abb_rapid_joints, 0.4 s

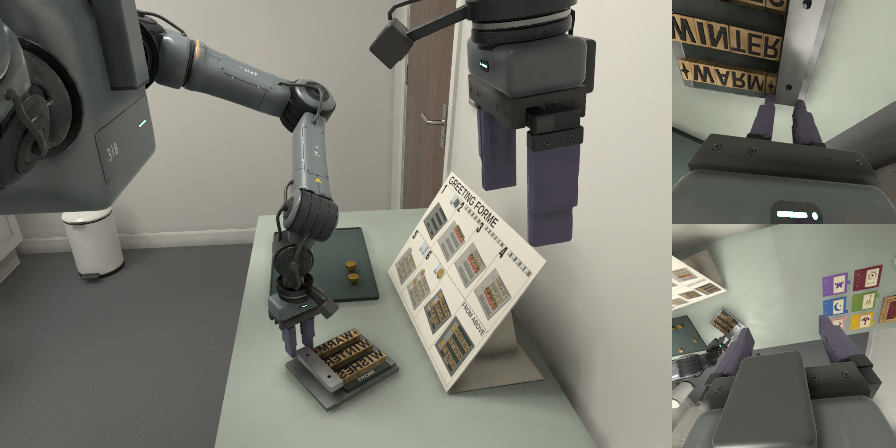R joints -26 141 33 97 -70 37 134, 512 -358 532, 15 -1 -99, -1 -100 1, 94. L joints 68 17 -114 103 -65 -27 -64, 306 59 44, 0 1 -100, -85 -53 0, 27. Torso joints 700. Base. Camera 348 -714 697, 4 89 -45, 100 -6 -2
T_ROB_R: MoveAbsJ [-26.1,141.4,32.7,97.5,-69.9,37.3,134.5], vmax, fine, tool0;
T_ROB_R: g_MoveTo 94.0;
T_ROB_L: MoveAbsJ [67.7,17.1,-113.6,102.8,-65.1,-27.3,-63.6], vmax, fine, tool0;
T_ROB_L: g_MoveTo 27.4;
Set_torso [699.8];
Set_base [0.0,0.0,0.0];

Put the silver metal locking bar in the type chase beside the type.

T_ROB_R: MoveAbsJ [-26.0,141.4,32.7,97.4,-70.0,37.3,134.4], vmax, fine, tool0;
T_ROB_L: MoveAbsJ [68.0,16.5,-114.9,101.7,-63.7,-26.3,-64.1], vmax, fine, tool0;
T_ROB_L: g_MoveTo 0.0;
Set_base [0.0,-0.2,0.0];
